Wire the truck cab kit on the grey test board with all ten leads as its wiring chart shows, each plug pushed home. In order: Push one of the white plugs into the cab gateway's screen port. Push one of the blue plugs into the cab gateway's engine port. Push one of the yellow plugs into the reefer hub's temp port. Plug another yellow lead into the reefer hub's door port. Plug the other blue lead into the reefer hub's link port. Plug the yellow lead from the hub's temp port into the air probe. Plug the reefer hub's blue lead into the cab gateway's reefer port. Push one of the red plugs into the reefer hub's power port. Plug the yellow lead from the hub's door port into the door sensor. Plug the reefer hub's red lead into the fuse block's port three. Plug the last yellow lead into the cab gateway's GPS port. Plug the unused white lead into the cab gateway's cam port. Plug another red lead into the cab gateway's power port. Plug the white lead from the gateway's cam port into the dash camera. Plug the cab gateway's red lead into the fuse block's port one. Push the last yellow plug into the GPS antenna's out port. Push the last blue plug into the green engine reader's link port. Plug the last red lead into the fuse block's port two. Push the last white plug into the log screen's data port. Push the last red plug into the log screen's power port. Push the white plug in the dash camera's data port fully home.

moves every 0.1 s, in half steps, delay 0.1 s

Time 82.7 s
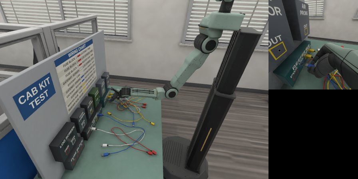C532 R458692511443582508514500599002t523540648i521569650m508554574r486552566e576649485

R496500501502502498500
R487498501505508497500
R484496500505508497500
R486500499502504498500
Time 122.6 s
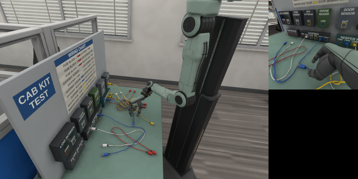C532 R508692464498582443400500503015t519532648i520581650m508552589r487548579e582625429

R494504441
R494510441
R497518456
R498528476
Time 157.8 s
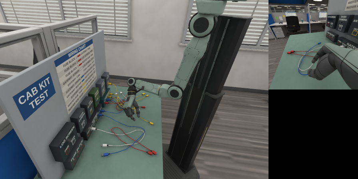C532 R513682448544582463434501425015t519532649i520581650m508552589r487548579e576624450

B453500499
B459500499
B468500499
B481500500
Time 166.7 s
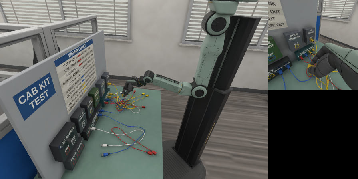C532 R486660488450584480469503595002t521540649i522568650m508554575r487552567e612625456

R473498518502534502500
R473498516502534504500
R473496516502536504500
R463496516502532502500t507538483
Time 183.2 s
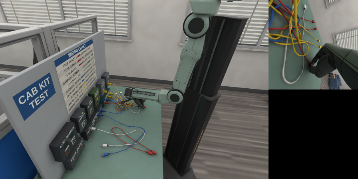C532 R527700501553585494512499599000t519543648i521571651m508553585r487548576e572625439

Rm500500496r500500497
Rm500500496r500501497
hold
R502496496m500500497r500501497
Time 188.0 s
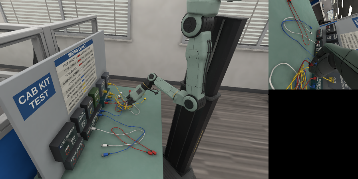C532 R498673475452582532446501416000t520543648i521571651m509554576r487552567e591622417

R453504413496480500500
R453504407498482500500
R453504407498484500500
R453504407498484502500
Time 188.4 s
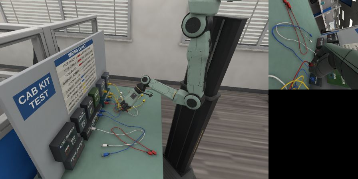C532 R487674457448582523461501408000t520543648i521571651m509554576r487552567e595623423

R453504407498484502500
R453504407496484502500
R453506407496486502500
R451508409498486500500
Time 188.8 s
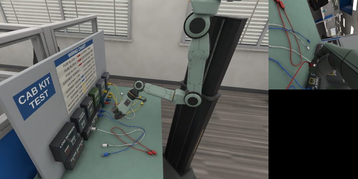C532 R476675436445582517472501404000t520543648i521570651m509554576r487552567e594624431

R449510411498486500500
R445514413498486502500
R443518414498488502500
R443524414498492500500
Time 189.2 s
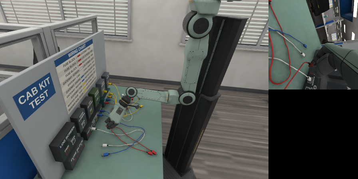C532 R465677416444582511482501402000t520543648i521570651m509554576r487552567e584625436

R443528416
R447530423
R450530433
R457530445
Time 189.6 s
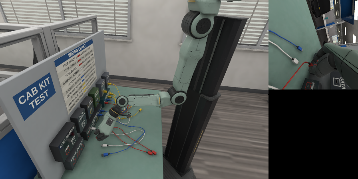C532 R452684398444582510485501401000t520543648i521570651m509554576r487552567e570625436

R464530458
R472526472
R477518485498498500500
R488510493
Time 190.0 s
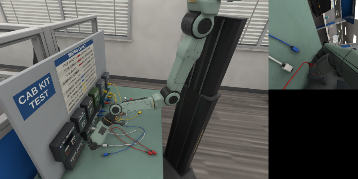C532 R444690389444582509485501401000t520543648i521570651m509554576r487552567e559624433

hold
Ri508461480
Rt506529488i506467485m500500499r500500499
Rt505522492i504474490m500501498r500501498
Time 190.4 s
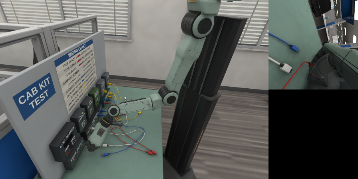C532 R443692388444582508486500401000t520543648i521570651m509554576r487552567e557623432

Rt504518495i503480493
Rt504518494r499500500
Rt504519494m500499501r500499501
hold
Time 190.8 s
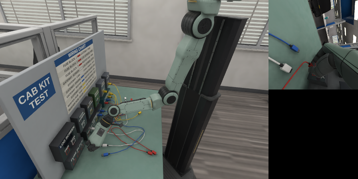C532 R443692388444582508486500401002t520541649i521570651m509555574r486553566e557623432

hold
hold
hold
hold
hold
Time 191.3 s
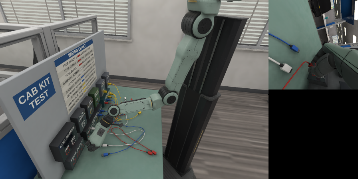C532 R443692388444582508486500401002t521541649i521570651m509554575r487552567e557623432

hold
hold
hold
hold
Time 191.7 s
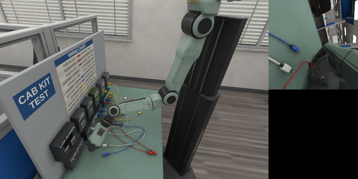C532 R443692388444582508486500401002t521541649i521570651m509554575r487552567e557623432

hold
hold
R486496499500502498500
R474494500498504498500t503520493
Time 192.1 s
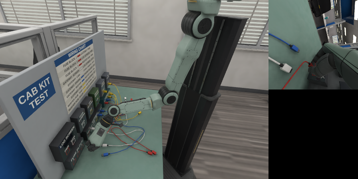C532 R442692388444582508486500401002t521541649i521570651m509554575r487552567e557623432

R480496501t503522492i504479492
Rt504526490i505475490
Rt504529489i505471488
Rt503522492i501477491
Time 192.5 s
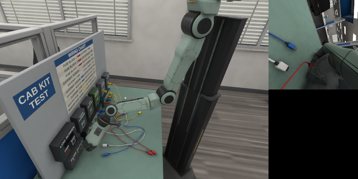C532 R439691388445583508484500401001t520542648i527570652m509554575r487552567e554623432

Rt505518494i497479492
Rt507518494i500479492
Ri502480493
hold
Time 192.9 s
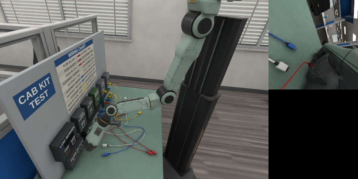C532 R439691388445583508484500401001t520542649i523570651m509554575r487552567e554623432

hold
hold
hold
hold
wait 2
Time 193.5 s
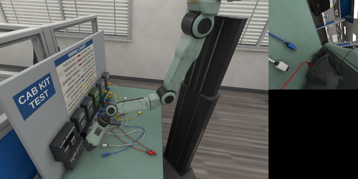C532 R439691388445583508484500401001t521542649i523570651m509554575r487552567e554623432

hold
R492500500500502498500
R486500499500504496500
R486498499
R490500501
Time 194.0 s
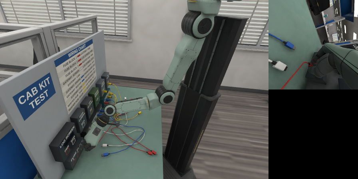C532 R437691388446584509483500402001t521542649i523570651m509554575r487552567e552622431

R492500502t505523492i502476491
R490500501t506527490i503473489
R488500501t505521493i503480493
R488502501t505520493i503481493
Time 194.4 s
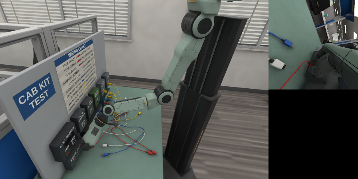C532 R435691389446584509483500402001t522542649i525570652m509554575r487552567e549621431

Ri499479492
Rt504523492i502476491
Rt504527490i504473489
Rt505530488i506470487
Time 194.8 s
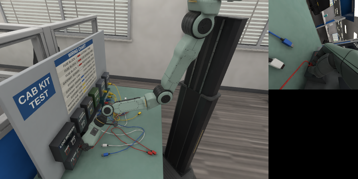C532 R434691388446584509483500401001t522542649i521570651m509554575r487552567e548621431

Rt505534485i506466484
Rt505537483i504462480
R496500502t507538482i508461480
hold
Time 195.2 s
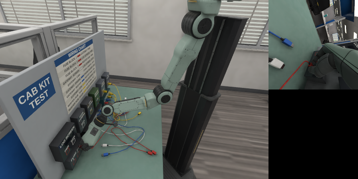C532 R434691388446584509483500401001t521542649i521570651m509554575r487552567e548621431

Ri508462481
R496500504500502500500
hold
hold
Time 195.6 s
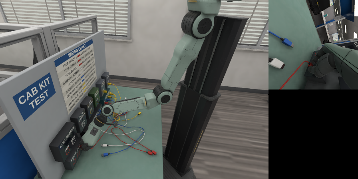C532 R434691389447584509483500401001t522542649i521570651m509554575r487552567e548621431

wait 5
Rt506538482
hold
R494500504500494500500
R488500507500488500500
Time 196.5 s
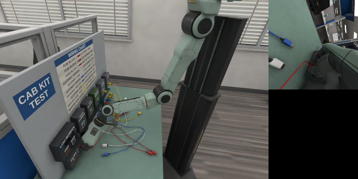C532 R434691389447584509483500401001t521542649i521570651m509554575r487552567e548621431

R483502509500486502500
R481502509500486502500
R477502509500492500500
R476502507500498500500t503538482
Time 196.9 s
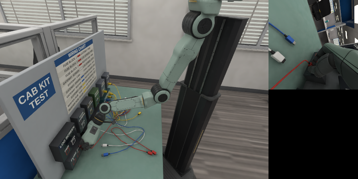C532 R433691389446584503494500400001t523542649i521570651m509554575r487552567e544620431

hold
Rt501537483i508460479
hold
hold
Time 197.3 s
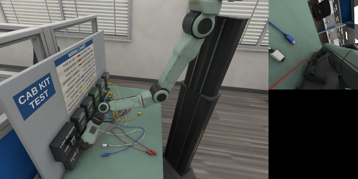C532 R432691389446584502495500400000t524543648i522570651m509554575r487552567e542619431

R494500502502510502500
R504498498502518502500
R506498498
hold
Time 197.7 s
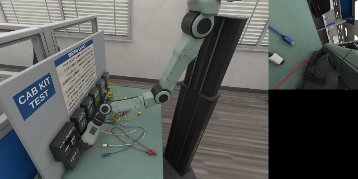C532 R433691389446584507487500401001t522542649i522570651m509554575r487552567e545620431

R502496502500502500500
hold
R502498500
hold
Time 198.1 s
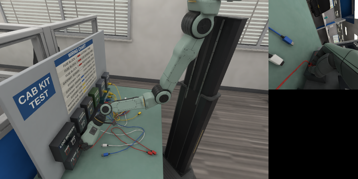C532 R433691389446584507487500401001t521542649i522570651m509554575r487552567e546620431

Rt506537482
hold
Rt504529488i505469486
Rt501510497i501489497
Rt499500500i499500500
R502498500t500499500i500501500
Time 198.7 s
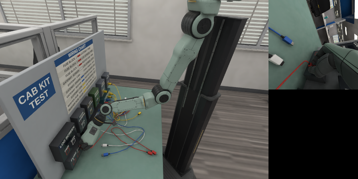C532 R433691389446584507486500401002t521541649i522571651m509554575r487552567e546620431

hold
Rt500500499i500500499
Rt500498499i499502499
Rt500494500i499506499m500498503r500499504
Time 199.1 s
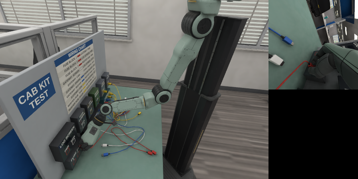C532 R433691389446584507486500401005t520539649i522573651m509554575r487552567e546620431

Rt500491500i499510499m500499505r500497507
Rt499494500i499506499m499499510r500497508
Rt499498500i499502500r500498508
Rm500501505
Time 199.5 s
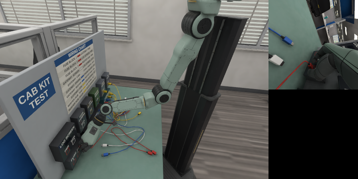C532 R433691389446584507486500401016t520532648i521581650m508552581r487549573e546620431

R502498500m500500503r500500504
R508482498m500500503
R518466497m500500503
R530456496m500500503
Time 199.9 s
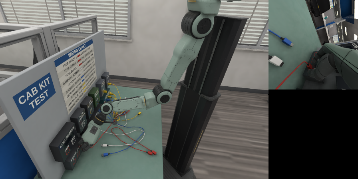C532 R435688389446584507486500401015t519532648i520581650m508552587r487548579e547621431

R540454494
R540458494
R534466496
R518482497
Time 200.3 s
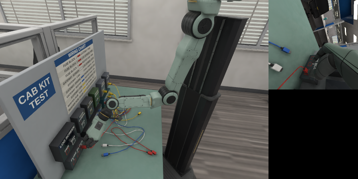C532 R443679388446584507486500401015t519532648i520580650m508552590r487548580e557623432

hold
R498500500
hold
hold
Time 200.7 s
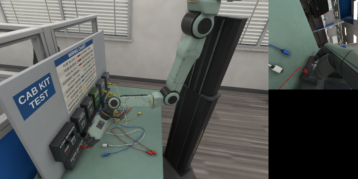C532 R444677387446584507486500401015t519532648i520580650m508552590r487548580e559624433

hold
R544500495t500499500
R584500495500502500500
R585502525500512498500
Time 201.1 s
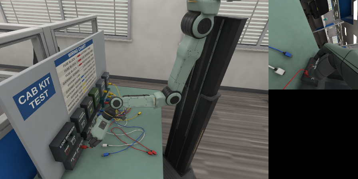C532 R451677387447584508486500401015t519532649i520580650m508552590r487548580e562624433

R565502558500524494500
R545504579500530492500
R533504588500534492500
R529502592500536492500
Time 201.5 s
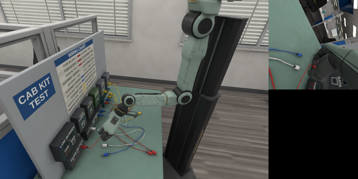C532 R464678401452586517468501405016t519531649i520580650m508552590r487548580e580625437

R529502592503536490500
R527502590503536490500
R525502590502536492500
R525504592502534492500
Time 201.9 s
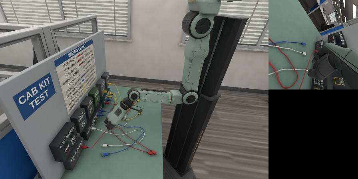C532 R471678421464589528444504417016t519531649i520580650m508552590r487548580e589624437

R523502592503534490500
R523504590505536490500
R525504588504536492500
R527502588504536494500
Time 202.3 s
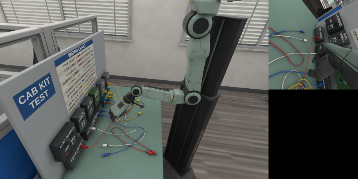C532 R477679441479591536425508434016t519531649i520580650m508552590r487548580e594624435

R527502588506536496500
R529502586506536498500
R533502584506536498500
R535502582508536500500
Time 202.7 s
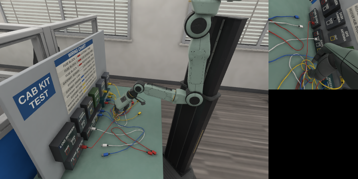C532 R484679461491590542410511457016t519531649i520580650m508552590r487548580e596623431

R535502580508536500500
R537500578508536500500
R537500578510536503500
R539502579510536505500
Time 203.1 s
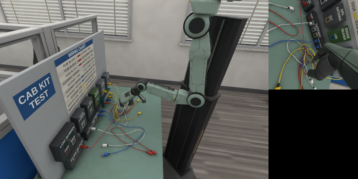C532 R492679478502588547402512483016t519531649i520580650m508552590r487548580e598622428

R541502579510536505500
R541502577510534503500
R541502577510534503500
R541502579510536503500
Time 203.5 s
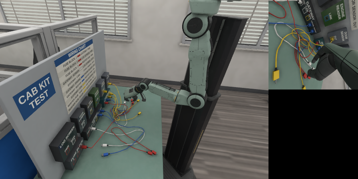C532 R502679496512586550401508510016t519531649i520580650m508552590r487548580e598622424

R541502579510536505500
R541500577510534505500
R540502575510532503500
R536504568508530502500
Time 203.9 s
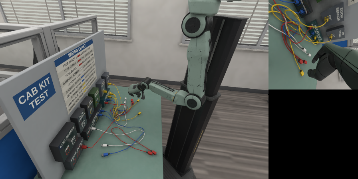C532 R511680513522584550407503536016t519531649i520580650m508552590r487548580e595623422

R531512558506526502500
R520526537506516500500
R509536517504506500500
R504524504502502500500
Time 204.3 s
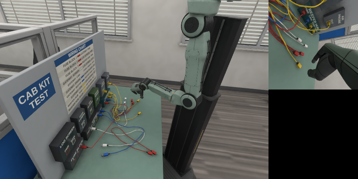C532 R517684523529582549413500550016t519531649i520580650m508552590r487548580e590623423

hold
R500500500
hold
hold
R498530500500502500500
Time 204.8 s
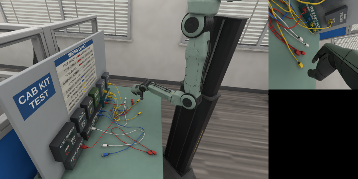C532 R517686523529582549414500550016t519531649i520580650m508552590r487548580e590624424

R496558498
R496558498500502500500
R498546500
R500534500
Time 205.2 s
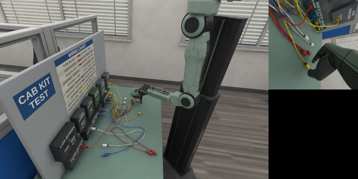C532 R517695523530582549415500552016t519531649i520580650m508552590r487548580e588624425

R502524498
hold
R500504498
R500504500
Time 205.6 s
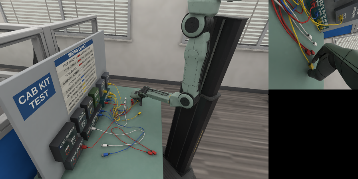C532 R517700523530582549415500552016t519531649i520580650m508552590r487548580e587624426

Ri500500499
hold
Ri500501500
Rt500501500i500500501
Rt500504500i500497500
Ri500496500
Rt500504500i500495500
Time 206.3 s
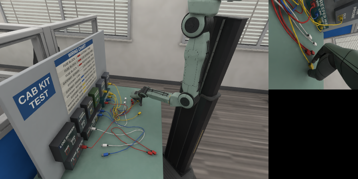C532 R517700523530582549415500552015t519532648i520580650m508552590r487548580e587624426

Rt500504500
Ri501494500
Rt500504500i501493499
Rt500504500i501492499
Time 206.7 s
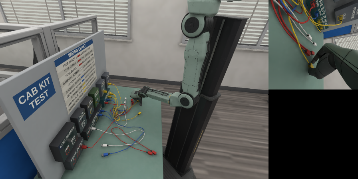C532 R516700523529582549414499552008t519538648i520578651m508552590r487548580e587624426

Ri501492499
Rt500504500
Rt500499500
Rt501513496i502484495m500500498r500500499
